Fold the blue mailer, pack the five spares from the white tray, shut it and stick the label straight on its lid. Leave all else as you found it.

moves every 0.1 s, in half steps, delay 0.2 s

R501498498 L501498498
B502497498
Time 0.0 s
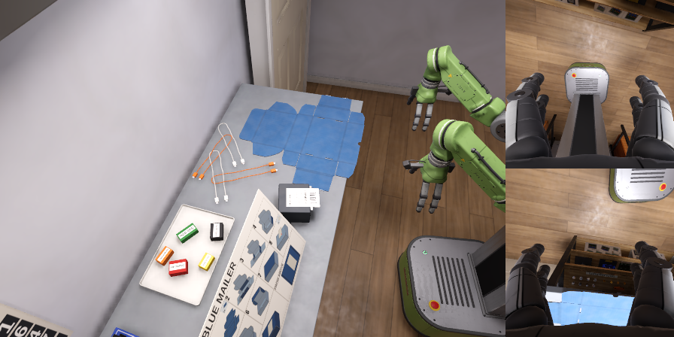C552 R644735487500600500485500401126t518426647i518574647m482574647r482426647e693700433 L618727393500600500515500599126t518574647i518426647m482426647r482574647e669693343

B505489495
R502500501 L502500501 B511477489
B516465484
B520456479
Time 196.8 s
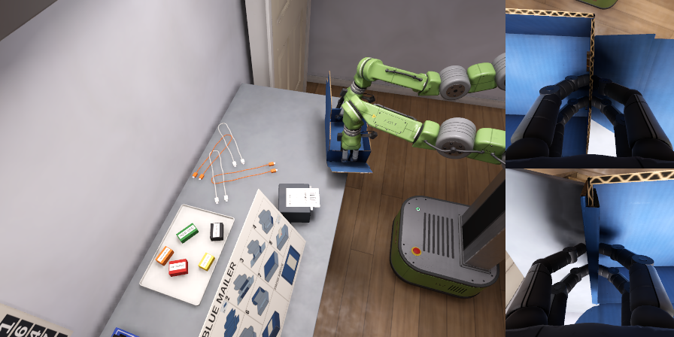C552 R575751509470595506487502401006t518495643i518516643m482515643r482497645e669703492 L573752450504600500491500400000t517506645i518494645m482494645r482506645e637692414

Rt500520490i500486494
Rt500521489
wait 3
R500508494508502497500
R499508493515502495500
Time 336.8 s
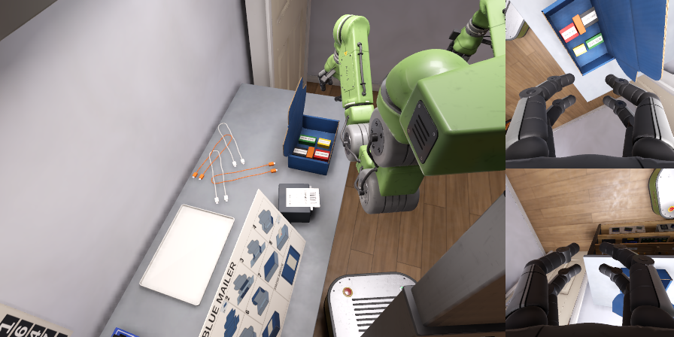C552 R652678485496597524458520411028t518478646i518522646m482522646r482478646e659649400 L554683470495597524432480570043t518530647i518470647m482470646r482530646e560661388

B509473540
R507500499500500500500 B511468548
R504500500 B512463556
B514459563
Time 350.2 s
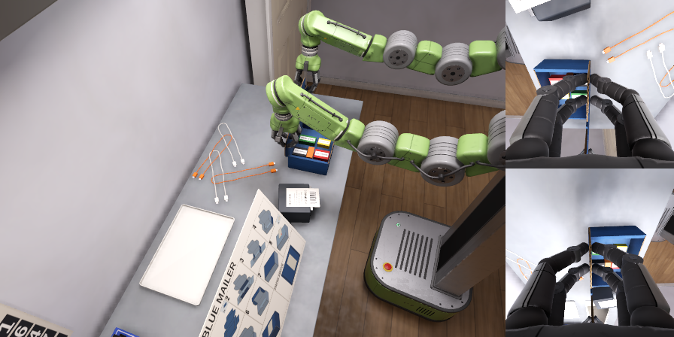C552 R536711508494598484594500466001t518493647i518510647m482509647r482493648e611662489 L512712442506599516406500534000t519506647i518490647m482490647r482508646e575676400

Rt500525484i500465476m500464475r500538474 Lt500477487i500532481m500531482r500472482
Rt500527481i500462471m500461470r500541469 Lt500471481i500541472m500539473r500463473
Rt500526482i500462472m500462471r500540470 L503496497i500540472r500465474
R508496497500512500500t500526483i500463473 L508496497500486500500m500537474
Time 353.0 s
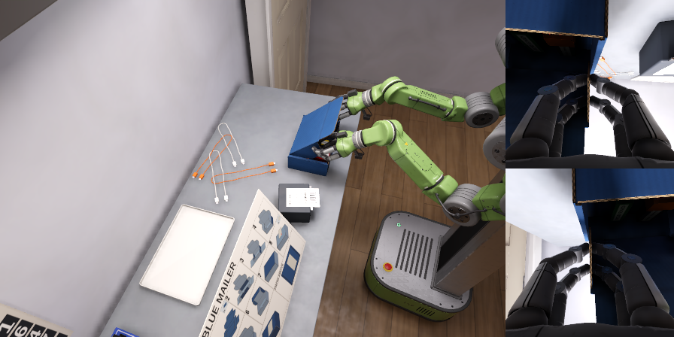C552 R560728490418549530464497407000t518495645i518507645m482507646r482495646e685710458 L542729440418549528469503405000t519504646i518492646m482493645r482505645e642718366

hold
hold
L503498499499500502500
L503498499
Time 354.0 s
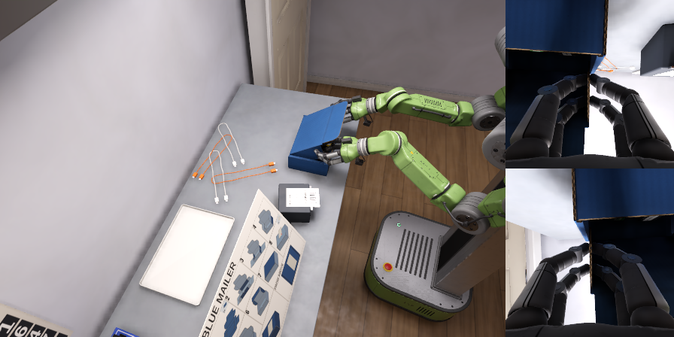C552 R560730490417546531464498407000t518495645i518507645m482507646r482495646e688711458 L542730440416546529468503405000t519504646i518492646m482493645r482505645e644718365

hold
Rt500522486i500467478m500465476r500534477 Lt499476484i500534478m500532479r500470479
Rt500510495i500485493m500484492r500516492 Lt500489495i500516493m500515493r500486493
Rt500499500i500500501m500500501r500500501 Lt500501500i500500501m500500501r500500501
Rt500499500i500501500m500501500r500499500 Li500499500m500499500r500501500
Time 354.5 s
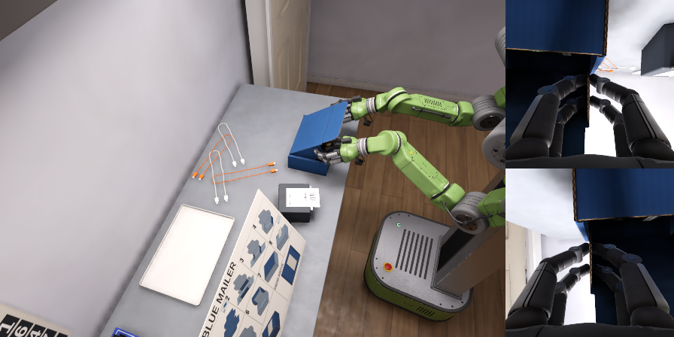C552 R560730490417546531464498407000t518495646i518507645m482507646r482495646e688711458 L542730440416546529468503405000t519505646i518492646m482492645r482505645e644718365

Rt500499500i500502500m500501500r500499500 Lt500501499i500498499m500498499r500501499
Rt500499499i500502499m500501499r500499499 Lt500501499i500498499m500498499r500501499
Rt500497499i500505500m500504499r500496499 Lt500504499i500496499m500496499r500503499
Rt500489499i500511500m500511499r500487499 Lt500512500i500490501m500490501r500511500
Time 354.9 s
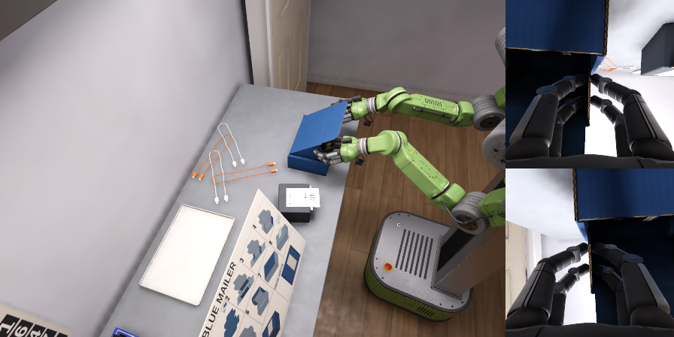C552 R560730490417546531464498407002t518491646i518509646m482510647r482492647e688711458 L542730440416545529468503405002t519508646i518490646m482490645r482508646e644718365

Rt500484500i500514501m500513500r500483499 L503500499t500519499i500485501m500484501r500518500
Rt500487501i500510501r500487501 Lt500521499i500484501m500484501r500517501
Rt500494501r500494501 Lt500511500i500490500m500490500
Rt500500501 Lt500502501
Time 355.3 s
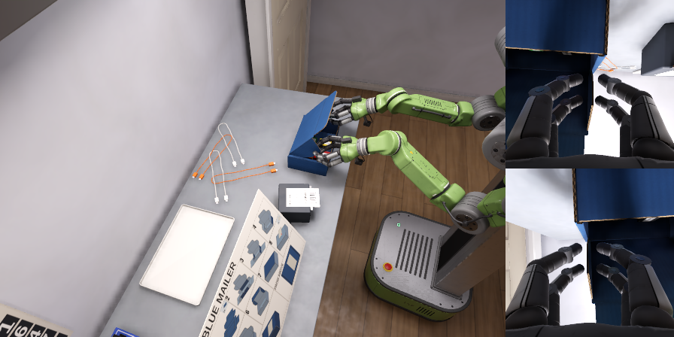C552 R560730490417546531464497407029t518477646i518521646m482521646r482478646e688711458 L542730440416545529468503405033t519526646i518477647m482477646r482523646e644718365

Lm500499500
hold
R503498499
R515490495 L513490495
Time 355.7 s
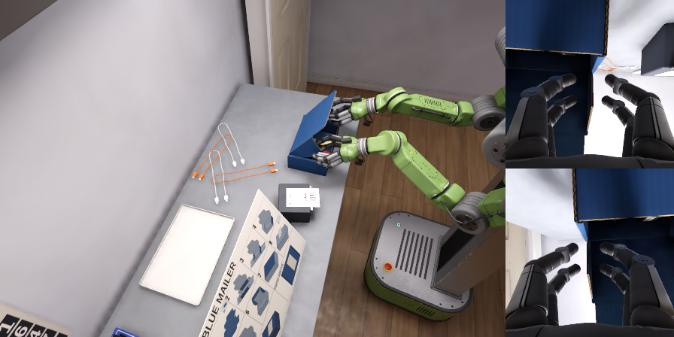C552 R560730490417546531464497407030t518477647i518523647m482523646r482477647e688711458 L542730440416545529468503405040t519528647i518472646m482472646r482528646e644718365

R532478492 L527480487501500498500
R541472491499500497500 L536474482499500497500
R544472494499502497500 L537472479
R533490520500512500500e517508496 L518486468500492500500e510492487
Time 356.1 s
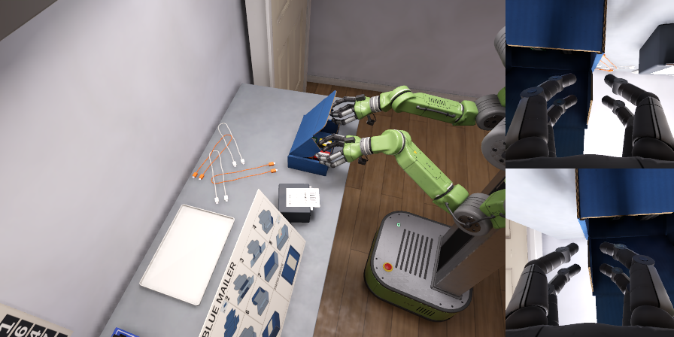C552 R565727489417546531464497407030t518477647i518523647m482523646r482477647e693709457 L546727438416546529468503405040t519528647i518472646m482472646r482528646e646717362

R520508552500522500500e497518497 L490504452500482500500e505496493
R505516570503522497500e492510499 L465516444499476497500e502504505
R496512572509514493500e471506501 L452522445499478497500e499502508
R480494559525488482500 L434522466495494491500e481502535
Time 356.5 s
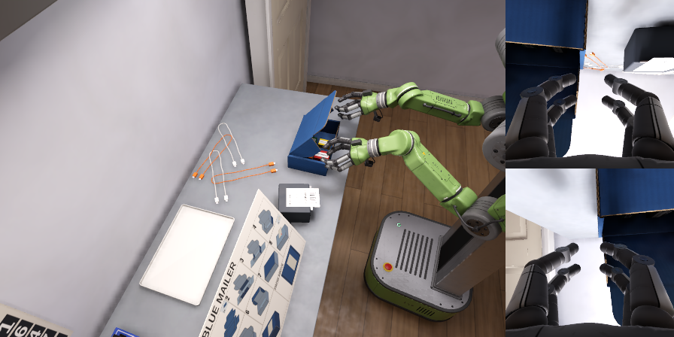C552 R570727498421547540454498411030t518477647i518523647m482523646r482477647e694711456 L546727429414547520479503402040t519528647i518472646m482472646r482528646e648717360

R464468544541458470500 L417516491493514482500e454502557
R458452532549440462500 L408508511489530476500
R461448525551436461500 L410506523483540473500
R480438511557438463500 L422504530477548473500
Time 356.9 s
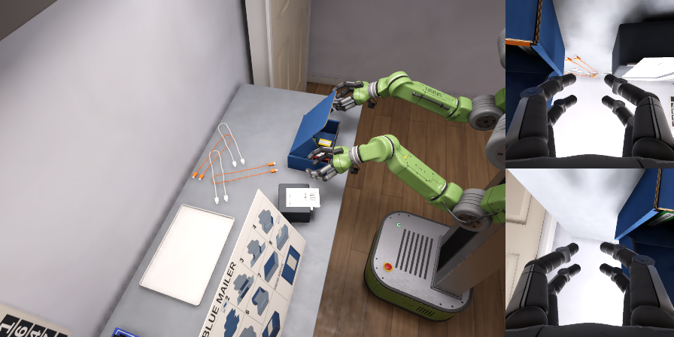C552 R564722508422552534478528407030t518477647i518523647m482523646r482477647e682709459 L529731426422558523473500404040t519528647i518472646m482472646r482528646e639716370

R503426497560442465500 L437500536470556472500
R518420488562444465500 L449496539467560471500
R521418487564444466500 L451496540467560471500
R521422487564446466500 L451496540467558471500
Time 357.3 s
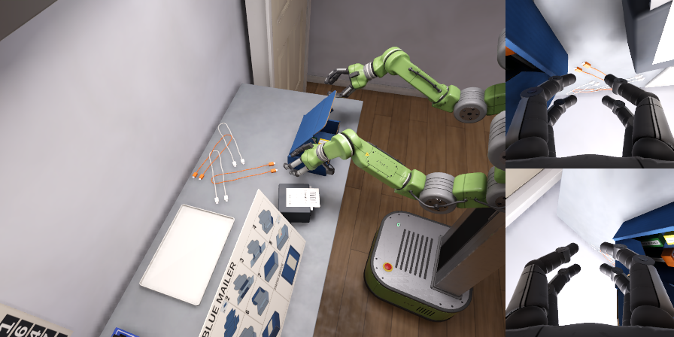C552 R563708509424560525528565429030t518477647i518523647m482523646r482477647e673704463 L515733434447578534437491423040t519528647i518472646m482472646r482528646e615709382

R518426488560448466500e455480518 L451498540467558471500
R512448492543462475500 L454498537470552474500
R506476496 L460498533474544478500e400404551
L466496529477540482500
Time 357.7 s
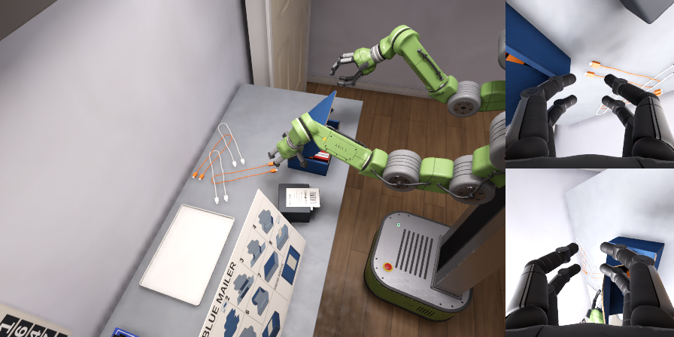C552 R566694506429566525562575475030t518477647i518523647m482523646r482477647e666700466 L505734442479593529410493458040t519528647i518472646m482472646r482528646e587692393

R505498498500500500500 L481494518485528489500
Re491508505 L495494507e479474515
hold
R503498499 L503496499500498500500
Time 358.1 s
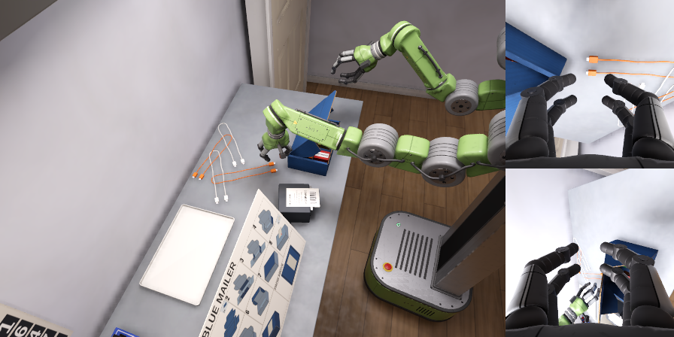C552 R566693506430567525563574478030t518477647i518523647m482523646r482477647e666699466 L501734446493598521403498478040t519528647i518472646m482472646r482528646e575678400

L500496500
hold
hold
hold
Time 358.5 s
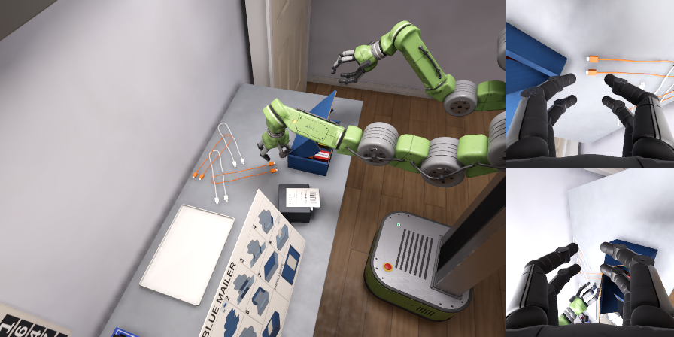C552 R566693506430567525563574478030t518477647i518523647m482523646r482477647e665700466 L500734446493598521403498477040t519528647i518472646m482472646r482528646e575677400

hold
R500500500
hold
hold
hold
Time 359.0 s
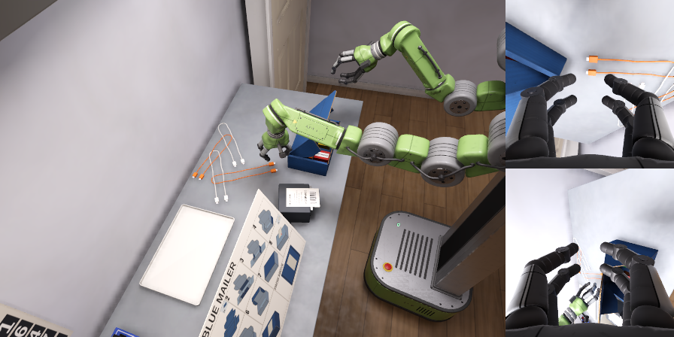C552 R566693506430567525563574478030t518477647i518523647m482523646r482477647e665700467 L500734446493598521403498477040t519528647i518472646m482472646r482528646e575677400

R513488458501500503500 L490510535510500498500
R521480418502500505500 L481522572519502495500
R514480400502500505500 L498524588525502493500
R501488400500500504500 L523524590527500492500
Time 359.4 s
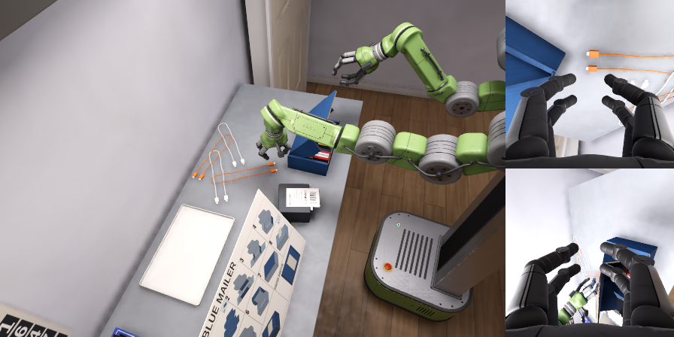C552 R568691498429565526561576478030t518477647i518523647m482523646r482477647e668701463 L498737454496596527403502478040t519528647i518472646m482472646r482528646e571674403

R486494399 L537526592527498492500
R476500403 L541524589527500492500
R469506413500500500500 L539520573523500492500
R469512430 L535512551517500496500
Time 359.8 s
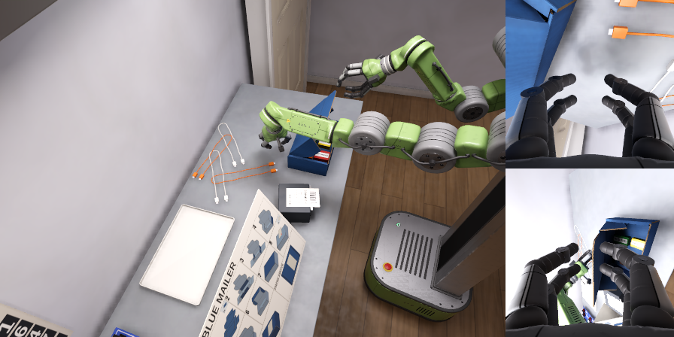C552 R565690478428564526560577478030t518477647i518523647m482523646r482477647e669701459 L504742473502590544403513479040t519528647i518472646m482472646r482528646e570673409

R471522460 L531506530509500499500
R472532488 L528502512504500500500
R474538504 L520498504
R476536510
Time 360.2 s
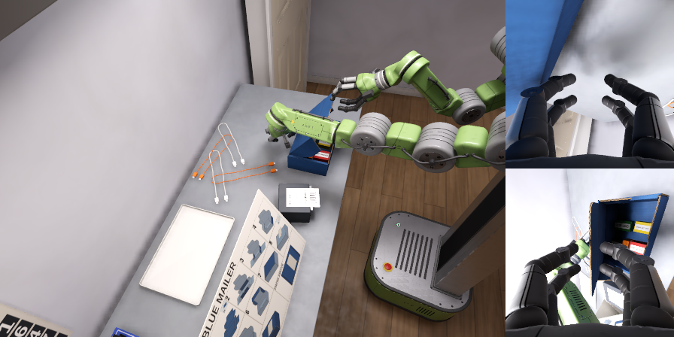C552 R558695468428564527560577478030t518477647i518523647m482523646r482477647e665701457 L510744481504586551403516480040t519528647i518472646m482472646r482528646e574678410

R486522507
hold
R503498499
Li500498501
